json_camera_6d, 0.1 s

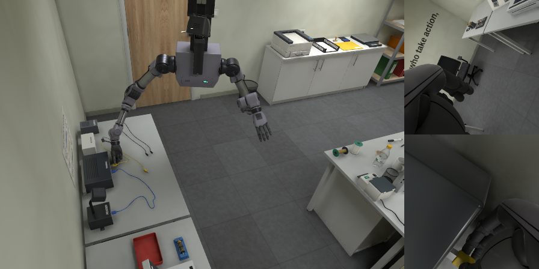R -615 206 2002, 23 78 -58, -14 62 77, 8, tips 15 35 124, 21 59 125, 5 58 125, -12 42 56, -28 40 51. L 362 -1 1743, 35 79 50, 1 -54 84, 96, tips 15 12 123, 26 -105 124, 5 -106 125, -16 -106 122, -40 -102 103. Base. Camera 1535, 6 -76 -65
{"right": {"position": [-0.615, 0.206, 2.002], "rotation": [-0.962, 0.099, -0.254, -0.140, 0.622, 0.771], "gripper": 0.008, "thumb": [0.015, 0.035, 0.124], "index": [0.021, 0.059, 0.125], "middle": [0.005, 0.058, 0.125], "ring": [-0.012, 0.042, 0.056], "little": [-0.028, 0.040, 0.051]}, "left": {"position": [0.362, -0.001, 1.743], "rotation": [-0.936, 0.290, 0.200, 0.014, -0.538, 0.843], "gripper": 0.096, "thumb": [0.015, 0.012, 0.123], "index": [0.026, -0.105, 0.124], "middle": [0.005, -0.106, 0.125], "ring": [-0.016, -0.106, 0.122], "little": [-0.040, -0.102, 0.103]}, "base": [0.000, 0.000, 0.000]}

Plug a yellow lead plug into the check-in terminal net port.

{"right": {"position": [-0.617, 0.208, 2.002], "rotation": [-0.959, 0.099, -0.265, -0.146, 0.627, 0.765], "gripper": 0.000, "thumb": [0.017, 0.052, 0.118], "index": [0.021, 0.051, 0.123], "middle": [0.005, 0.055, 0.123], "ring": [-0.012, 0.043, 0.056], "little": [-0.027, 0.040, 0.051]}, "left": {"position": [0.362, -0.002, 1.743], "rotation": [-0.936, 0.290, 0.200, 0.014, -0.538, 0.843], "gripper": 0.096, "thumb": [0.015, 0.012, 0.123], "index": [0.026, -0.105, 0.124], "middle": [0.005, -0.106, 0.125], "ring": [-0.016, -0.106, 0.122], "little": [-0.040, -0.102, 0.103]}, "base": [0.000, 0.000, 0.000]}
